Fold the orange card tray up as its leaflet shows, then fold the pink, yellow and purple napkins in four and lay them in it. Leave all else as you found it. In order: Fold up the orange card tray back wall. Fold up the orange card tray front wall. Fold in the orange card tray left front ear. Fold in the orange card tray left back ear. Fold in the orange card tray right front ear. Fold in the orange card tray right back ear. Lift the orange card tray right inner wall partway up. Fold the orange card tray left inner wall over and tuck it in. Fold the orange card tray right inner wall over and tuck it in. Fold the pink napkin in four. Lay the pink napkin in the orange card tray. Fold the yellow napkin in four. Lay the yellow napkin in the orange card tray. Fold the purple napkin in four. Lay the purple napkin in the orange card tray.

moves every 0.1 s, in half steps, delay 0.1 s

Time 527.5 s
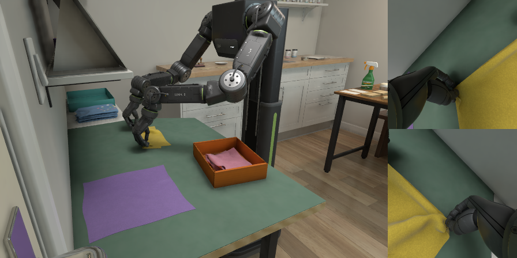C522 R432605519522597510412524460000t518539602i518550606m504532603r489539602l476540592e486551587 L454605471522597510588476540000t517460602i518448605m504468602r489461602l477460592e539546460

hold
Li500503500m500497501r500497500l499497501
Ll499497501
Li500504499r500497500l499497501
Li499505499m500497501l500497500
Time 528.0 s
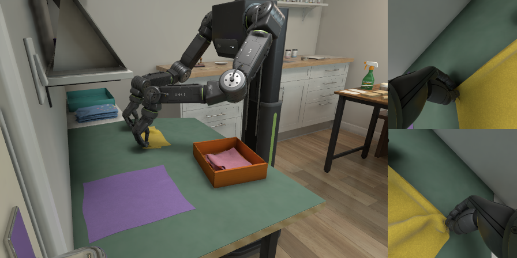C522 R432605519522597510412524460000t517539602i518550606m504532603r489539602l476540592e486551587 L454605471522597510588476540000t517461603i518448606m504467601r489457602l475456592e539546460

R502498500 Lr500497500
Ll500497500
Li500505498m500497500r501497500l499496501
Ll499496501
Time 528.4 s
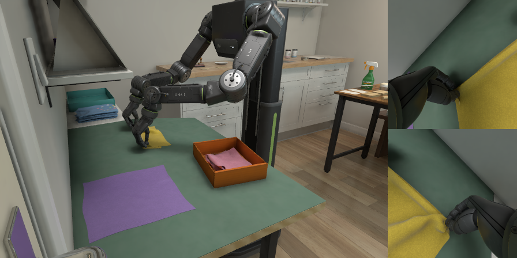C522 R432605519522597510412524460000t517539602i518550606m504532603r489539602l476540592e486551587 L454605471522597510588476540000t517462603i518450606m504467601r489454602l475453593e539546460

Lt496501500i500505498r501497500l499496501
Lm500497500l500497500
Rt495498501i500496499m500503500r500503500l500502500 Lr501497500l500497500
Ri500494498
Lm500497500r500498500l500497500
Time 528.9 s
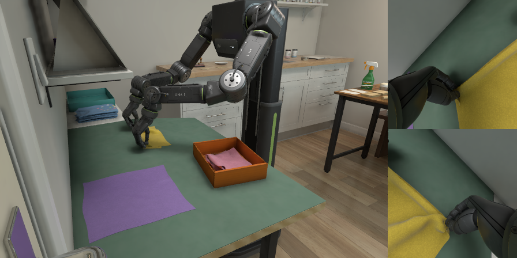C522 R432605519522597510412524460000t517538602i518550606m504533602r489539602l477540592e486551587 L454605471522597510588476540000t517463603i518450605m504466599r490451602l475448594e539546460

Rr500503500l500502500 Lr500498500l500497500
Rm500503500l500502500 Lr500498500l500497500
Rr500503500l500502500 Lm500497501r500498500l500496500
Rl499503501 Lm500496502r500498500l500496500
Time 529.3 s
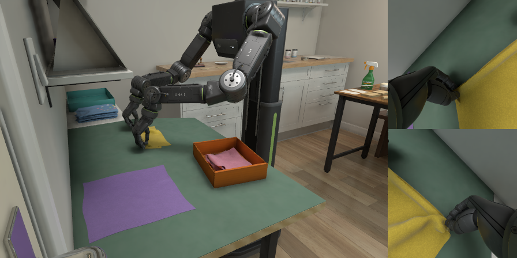C522 R432605519522597510412524460000t517538603i518550606m504533601r489543602l477543592e486551587 L454605471522597510588476540000t516463603i518450605m504465598r491448602l475444594e539546460

Rr500503500l499504501 Lr500498500
Rm500503500 Lr500498500l501497500
Rr501503500l500503500 Lm500496502r500497500l501497500
Rl500503500
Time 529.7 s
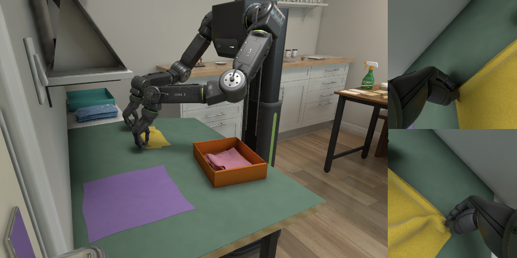C522 R432605519522597510412524460000t517537603i518549606m504535600r489546602l476547593e486551587 L454605471522597510588476540000t516464603i518450605m504464598r491446602l475440594e539546460

Rm500503500r501503500l500503500 Lr499497500l501498499
Rl499504501 Lm500496502r499497500l501498499
Ri500495498r500503500l500504501 Lr500497500l501497499
Rm500503500l500504500 Lr500497500l501496499
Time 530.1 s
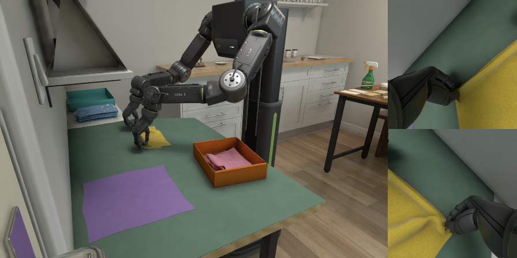C522 R432605519522597510412524460000t516535604i518548606m504537600r490549602l475550593e486551587 L454605471522597510588476540000t516464603i518450605m504463598r490442602l476438593e539546460

Rm500503501r500502500 Lm500496502r500496500l501495499
Ri499495498m500503501r500502500l501503500 Ll500495499
Rm500504501r500502500l500504500 Lm500496503r500496500
Rm500504501r500502500l500504500 Lm500495503r500496500
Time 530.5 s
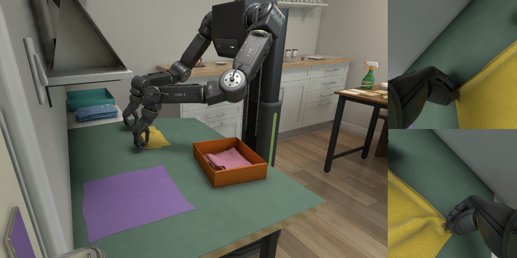C522 R432605519522597510412524460000t514534604i518546605m504540600r490551602l476554593e486551587 L454605471522597510588476540000t516464603i518450605m504462598r490438602l477432592e539546460

Rr500502500l501504500
Rm500504502r500502500l500504500 Lr500496500
Rm500504502r500503500l501504500
Rm500504502
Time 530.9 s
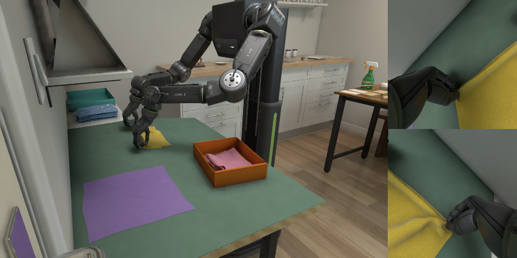C522 R432605519522597510412524460000t513534604i517546605m504544601r490554602l476559593e486551587 L454605471522597510588476540000t516464603i518450605m504461599r490434602l477430591e539546460

Rm500504501r500503500l501503499
Rm500504501r500503500l501503499
Rm500504501r500503500l501503499
Rt500491501i500508501m499504503r499496500l500493499 Lt496512501i499497500m499484507r499510500l500512501
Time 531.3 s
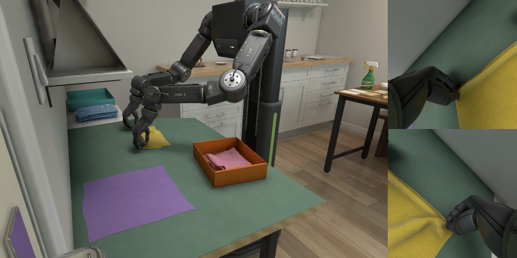C522 R432605519522597510412524460001t513534604i517546605m504549603r490557602l477563593e486551587 L454605471522597510588476540000t516464603i518450605m504461599r490432602l477430591e539546460

Rt500483500i500516500m499508502r499501500l499497499 Lt496520501i499490500m499474508r500509500l500509500
R502496502t500480500i500519500m499510501r500504500l500500499 L502496502t496524500i499486500m498473507r500505500l500504500
Rt500489500i500511500m500508500r500506500l500504500 Lt499513500i499488500m499478502
R502496502t500497500i500503500 Lt500503500i500494500m500493500
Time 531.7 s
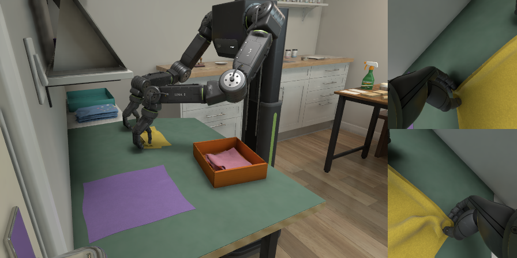C522 R432605519522597510412524460024t513521604i517558605m503557605r489558602l477560592e486551587 L454605471522597510588476540027t512480605i518442605m503439606r490440602l477439592e539546460

Lt501497500i500501500m501504499
Lm501508499
Lm500507499
hold
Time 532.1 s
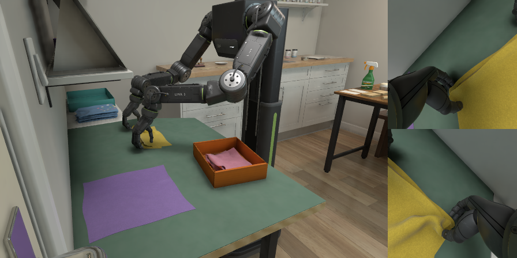C522 R432604519522597510412524460031t513517604i517562605m503561605r489562602l477563592e486551587 L454605471522597510588476540034t512483604i517438605m503436606r490439603l477437592e539546460

hold
hold
hold
R502488502498500502500 L502488502498500502500
R505478503497500505500 L504478501497500507500
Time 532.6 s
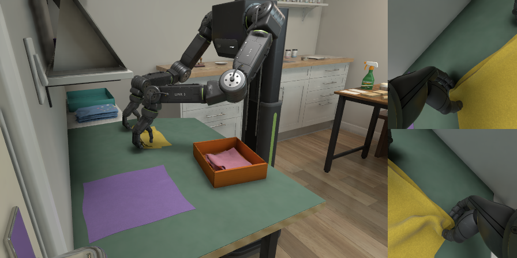C522 R432604519522597510412524460031t513518604i517562605m503561605r489562602l477563592e486551587 L454605471522597510588476540031t512483604i517439605m503439605r490439603l477437592e539546460

R511466506496502511500 L511464504494500511500
R520460509494502515500 L519458507492500515500
R529460513493500517500 L531458513491500518500
R537464516491500518500 L538466518491500520500
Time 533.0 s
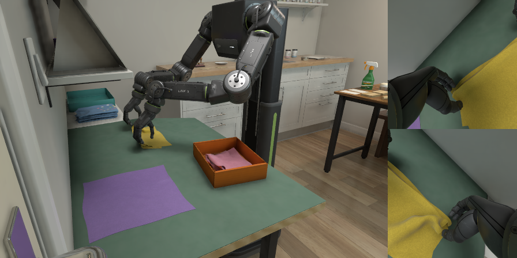C522 R434599520515599507410517460031t513518604i517562605m503561605r489562602l477563592e488553591 L456599471515599507590484541031t512483604i517439605m503439605r490439603l477437592e543546457

R538474518492500515500 L538474518492500515500
R531482515494500511500 L531482515494500513500
R518490509497500507500 L520488509
R509494505
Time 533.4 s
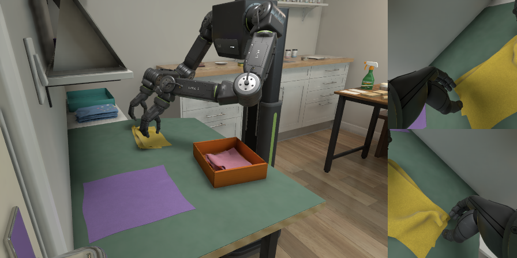C522 R439594522506600503409507459031t513518604i517562605m503561605r489562602l477563592e492556598 L461594474505600502591494541031t512483604i517439605m503439605r490439603l477437592e551548455

L502498502
hold
hold
hold
Rt500499500i500501501m500499500
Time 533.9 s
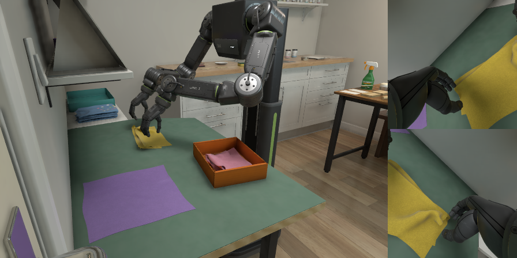C522 R440594523506600503409506459031t513518604i517562605m503561605r489562602l477563592e493556599 L462594474505600502591495541031t512483604i517439605m503439605r490439603l477437592e552548454

Rt500493501i499508502m500493497r500495498l500499500
Rt500483501i498517501m501482483r501483488l502488497
Rt500477500i496521499m501477467r502474472l505473484
Rt500478498i496519497m501484462r502477460l505472468
Ri498512497m501493475r501489466l504483464
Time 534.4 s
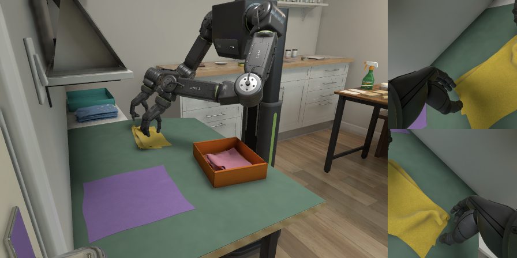C522 R440594523506600503409506459045t512503606i515577607m504543589r490545590l478550588e493556599 L462594474505600502591495541031t512483604i517439605m503439605r490439603l477437592e552548454

Ri499505498m501499490l502495476
Rm500500497l500500490
Rm500500498r500500498l500500498
Ri500501500l500500498
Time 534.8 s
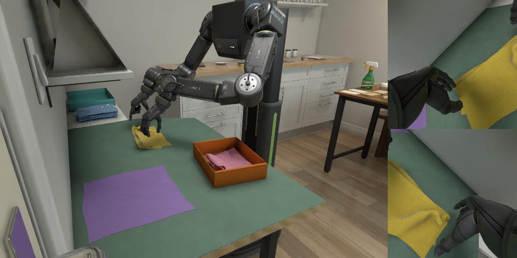C522 R440594523506600503409506459060t512490603i513588604m505537563r491533556l482532553e493556599 L462594474505600502591495541031t512483604i517439605m503439605r490439603l477437592e552548454

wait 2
Rl500500499
R502500502500498500500t500505501i499489502l500500499
R505502503500496500500t500511502i499483502 L500502500500502498500
R509504507500492500500t500512501i500484501 L496506501501502496500
R514506510502488498500t500513500i500489500 L494510499503504495500
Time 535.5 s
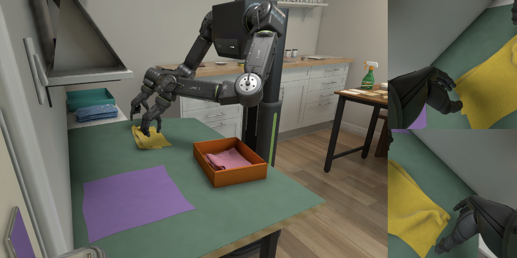C522 R440594523506600503409506458052t513494604i512580605m505537562r491533556l482532551e493556599 L462594474505600502591494541031t512483604i517439605m503439605r490439603l477437592e552548454

R516508513501486496500t500510500i500489500 L492510499503506493500
R518508513501486496500t500511500i500489500 L492510499503506493500
R518510513501486496500t500512500i500495500 L492510499503506493500
R518510513503484495500i500496500 L492510499503506493500
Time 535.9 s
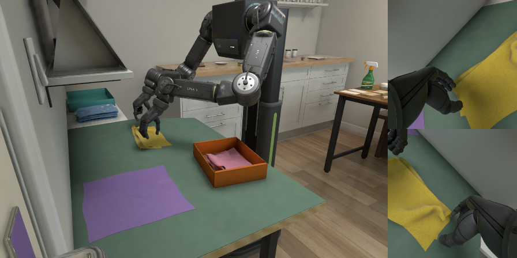C522 R442596524507600504413508452030t513508605i512565606m505536562r491533556l482532551e493556602 L460596474509600504592490538031t512483604i517439605m503439605r490439603l477437592e550548455

R520510513503484495500t500501499i500494499r500501499l500500499 L492512499503506493500
R521510515503484495500t500499500i500498500 L492510499503506493500
R519510515501484496500t500500499i500498500 L494510499503504493500
R518510513501484496500t501506499i501496499m500500499 L496512499503504493500
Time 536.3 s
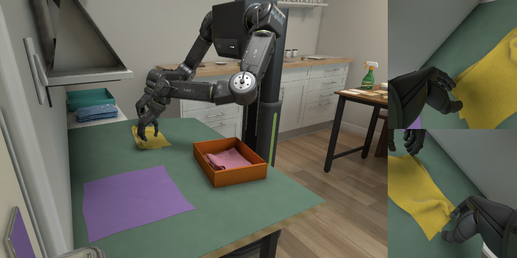C522 R446598527509599507418511444021t513514604i513559605m505536562r491534555l482532550e493556606 L459598473513599505593486534031t512483604i517439605m503439605r490439603l477437592e547547456

R516512511504484497500t500502500i500501500m500500501r500500501 L496514501501502494500
R514516510504486497500t500501501m500500501 L498514500501502496500
R509518507503488495500m500500501 L500514500501500496500e488496502
R507520505503488495500 L500514500
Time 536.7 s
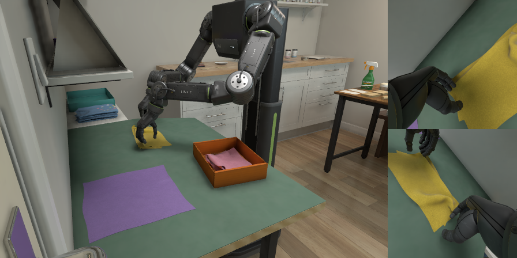C522 R448600529510599509424514437018t513517604i513560605m505536562r491534555l482532550e493555608 L458601473517598506593482533031t512483604i517439605m503439605r490439603l477437592e545547457

R505520503504490497500t500501500 L500512500502500498500
R505516503502492498500 L500510500
R505510503502494498500 L502506500500500498500
hold
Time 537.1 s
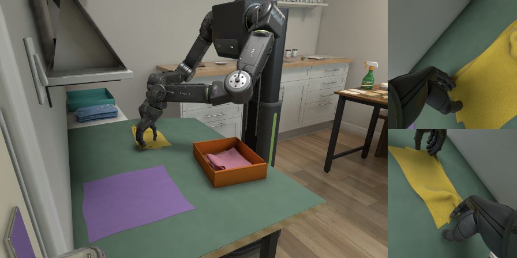C522 R449604529512599512428517432019t513517605i513561605m505536563r491534556l482532550e493555609 L458603473519598507592480532031t512483604i517439605m503439605r490439603l477437592e544546457

R502500502500498500500
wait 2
R502500500 L502500502
R502504500 L502506502
R502508500 L502512502
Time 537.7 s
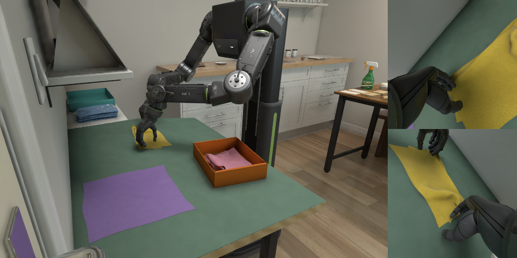C522 R450604530512599512430517431018t513518605i513561605m505536563r491534556l482532550e493555609 L458604473520598507592479533031t512483604i517439605m503439605r490439603l477437592e543546457

R500504502 L502512502
R500500502
hold
R502498500 L502502500
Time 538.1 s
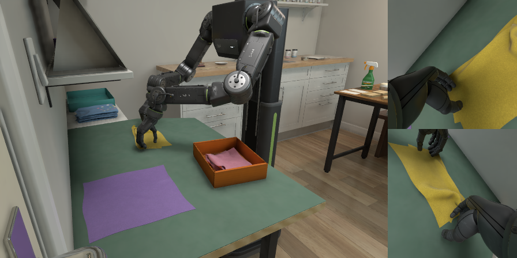C522 R449605530512599512430517431018t513518605i513561605m505536563r491534556l482532550e493555609 L458606473520598507592479533031t512483604i517439605m503439605r490439603l477437592e543547458

R502500500
hold
Li501500500
hold
Lm501499500
hold
Li500499500
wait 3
R502500502
Li500499501m499499501
L502502502
hold
R500500500
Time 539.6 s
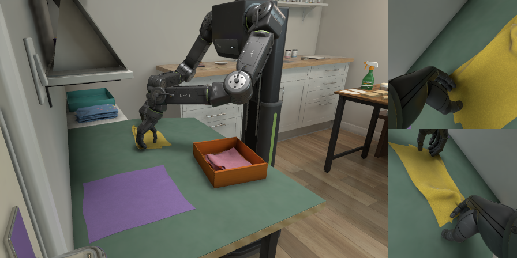C522 R450606530512599512430517431019t513518605i513561605m505536563r491534556l482532550e493555609 L458606473519598507592480533031t512483604i518439606m503439605r490439603l477437592e543547458

Lm500499500
Li500498500
R502500500 L504502501
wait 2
L502502500
R505500503
R509500507
R512500510 L502500500
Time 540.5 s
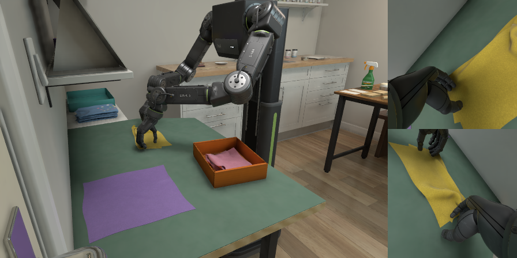C522 R450606530512599512430517431019t513518605i513561605m505536563r491534556l482532550e493555609 L458606473519598507592480533031t512483604i517439605m503439605r490439603l477437592e543547458

R514500512
R514498512
R516498511 Li501499500m501500500
R516498511 L502502500
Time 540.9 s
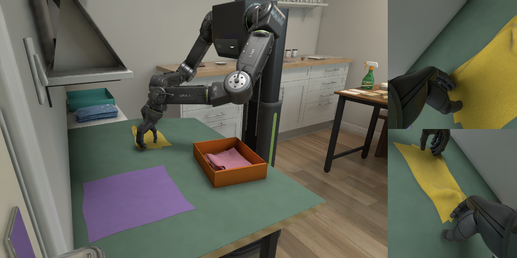C522 R452606532512599512430517431019t513518605i513561605m505536563r491534556l482532550e494555611 L458606473519598507592479533031t512483604i517439605m503439605r490439603l477437592e543547458

R516500511
R516500511
R514498512 L502500502
R512498510
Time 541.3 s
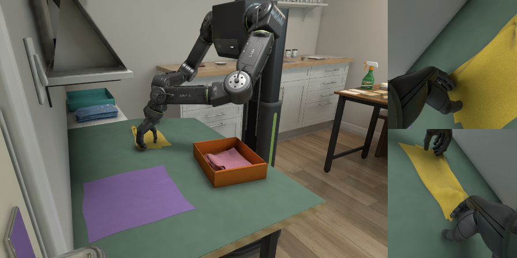C522 R455606533512599512430517431019t513518605i513561605m505536563r491534556l482532550e496555613 L458606473519598507592479533031t512483604i518439605m504439605r490439603l477437592e543547458

Lm499500500
L502502502
Li500498500
Li499498501m500500501
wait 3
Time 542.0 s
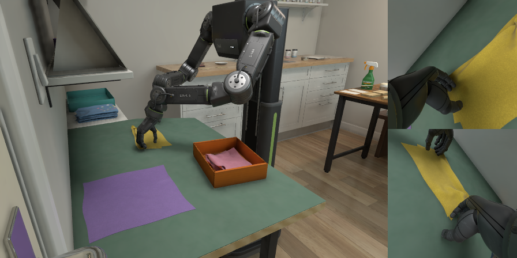C522 R456606534512599512430517431019t513518605i513561605m505536563r491534556l482532550e497555615 L458606473519598507592480533031t512483604i517439606m503439606r490439603l477437592e543547458

Lm500499500
R504500501
R509500505 L502502500
R512500508 Li501498500
R514500510 L502500500
R514500510 Lm500499500
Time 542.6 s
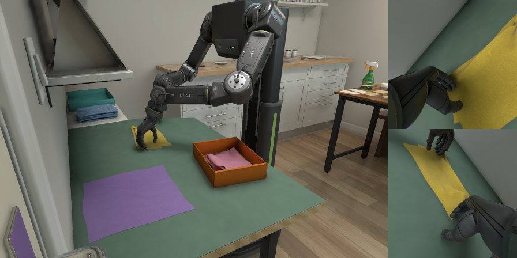C522 R457606535512599512430517431019t513518605i513561605m505536563r491534556l482532550e497556615 L458606473519598507592480533031t512483604i517439606m503439605r490439603l477437592e543547458

R514500510
R516500509 L502502500
R516500509
R513498508
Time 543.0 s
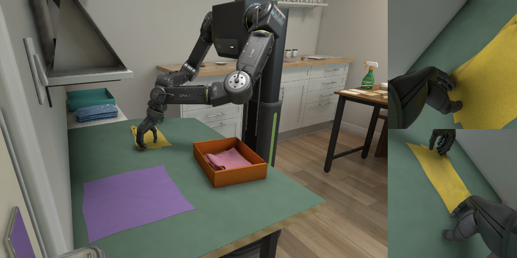C522 R459606537512599512430517431019t513518605i513561605m505536563r491534556l482532550e498556617 L458606473520598507592479533031t512483604i518439605m503439605r490439603l477437592e543547458

R507498505
L502500500
hold
hold
R497492496
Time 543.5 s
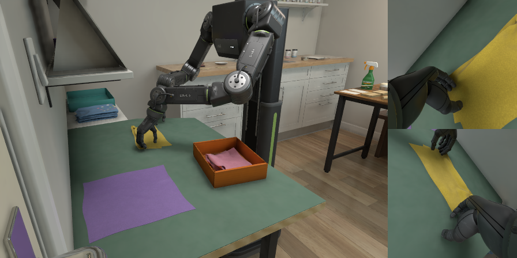C522 R460606538512599512430517431019t513518605i513561605m505536563r491534556l482532550e499556619 L458606473520598507592479533031t512483604i518439605m503439605r490439603l477437592e543547458

R495484493
R487480484
R480478475 Li500499500
R472484468500502500500
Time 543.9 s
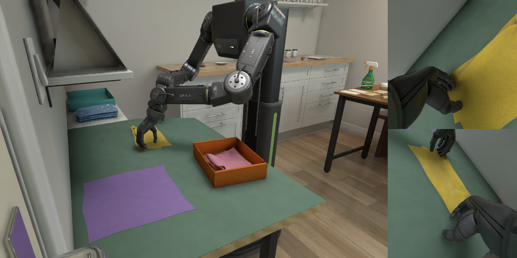C522 R459604536512599512430517431019t513518605i513561605m505536563r491534556l482532550e498555617 L458606473520598507592479533031t512483604i518439605m503439605r490439603l477437592e543547458

R470490465
R467496463500504500500
R467496463 Li499499500
R467496463500504500500 L502500502
